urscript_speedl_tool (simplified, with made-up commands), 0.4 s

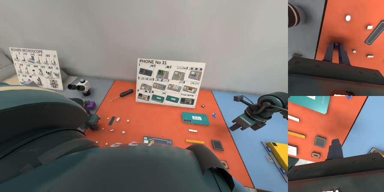R 447 464 213, 0 100 1, 91 -1 42, 0. L -296 546 254, 0 100 1, 100 0 -6, 16. Base. Head 28 47. Camera 558, 0 73 68, 100 0 0

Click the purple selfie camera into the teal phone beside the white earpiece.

right: speedl(in_tool([0.000, 0.000, 0.000, 0.00, 0.00, 0.00]), a=5)
right: rq_move(255)
left: speedl(in_tool([0.000, 0.000, -0.032, 0.00, 0.00, 0.00]), a=5)
left: rq_move(218)
set_base([0.000, 0.000, 0.000])
set_head([0.00, 0.00])
